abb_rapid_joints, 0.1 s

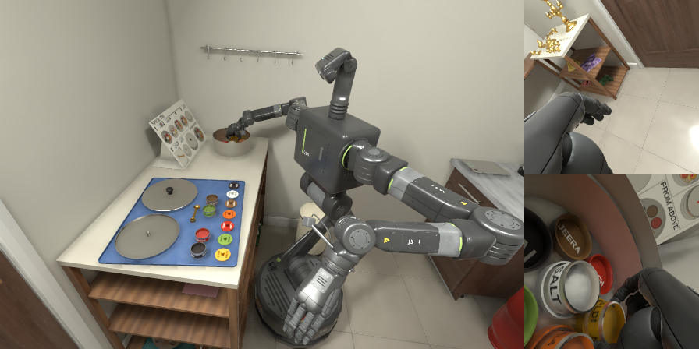R joints 103 127 -118 98 44 -41 17, 142 -751 36, -21 -37 -91, 86 -51 0, 31, tips 15 15 124, 14 78 125, 6 45 62, -10 43 56, -22 42 51. L joints 81 97 -80 124 62 -65 53, 377 452 168, 0 0 -100, -94 -34 0, 96, tips 15 12 123, 21 -106 124, 4 -106 125, -13 -107 122, -28 -104 102. Torso joints 328. Base. Camera 620 681 747, -37 -75 -55, -91 41 5
T_ROB_R: MoveAbsJ [103.1,127.1,-118.1,97.9,43.6,-40.5,17.2], vmax, fine, tool0;
T_ROB_R: g_MoveTo 30.8;
T_ROB_R: Set_thumb [15.5,15.4,124.3];
T_ROB_R: Set_index [14.4,77.6,125.2];
T_ROB_R: Set_middle [6.4,44.8,62.5];
T_ROB_R: Set_ring [-10.1,42.6,56.0];
T_ROB_R: Set_little [-21.7,41.7,51.1];
T_ROB_L: MoveAbsJ [81.4,96.9,-80.4,123.7,62.2,-65.0,53.4], vmax, fine, tool0;
T_ROB_L: g_MoveTo 96.0;
T_ROB_L: Set_thumb [15.1,12.0,123.1];
T_ROB_L: Set_index [21.1,-105.7,124.2];
T_ROB_L: Set_middle [4.0,-106.2,125.3];
T_ROB_L: Set_ring [-12.5,-106.9,121.6];
T_ROB_L: Set_little [-28.1,-104.4,102.2];
Set_torso [328.4];
Set_base [0.0,0.0,0.0];

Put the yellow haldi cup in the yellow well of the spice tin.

T_ROB_R: MoveAbsJ [103.1,127.2,-118.2,97.9,43.6,-40.4,17.2], vmax, fine, tool0;
T_ROB_R: g_MoveTo 16.4;
T_ROB_R: Set_thumb [16.0,20.9,123.8];
T_ROB_R: Set_index [14.9,71.6,124.7];
T_ROB_R: Set_ring [-10.6,42.2,56.5];
T_ROB_R: Set_little [-21.2,41.2,51.8];
